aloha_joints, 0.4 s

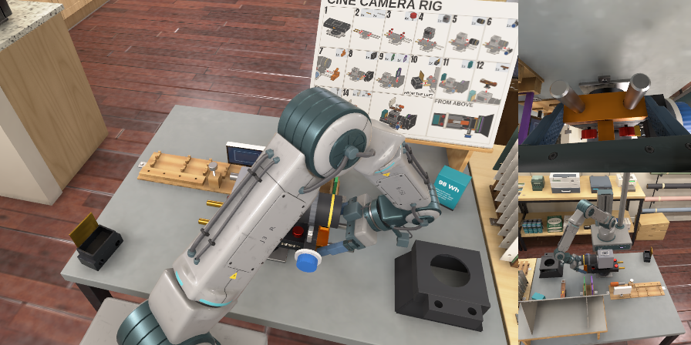R joints 39 42 -10 101 37 80 20, 421 -213 80, 1 74 -67, -100 1 0, 96. Torso joints 580. Base. Camera -112 -196 795, 68 18 -71, 23 -97 -2
[0.675, 0.738, -0.181, 1.770, 0.646, 1.405, 0.354, 0.87, 0.580, 0.000, 0.000, 0.000]

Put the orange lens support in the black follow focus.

[0.675, 0.740, -0.181, 1.768, 0.647, 1.405, 0.354, 1.00, 0.580, 0.000, 0.000, 0.000]
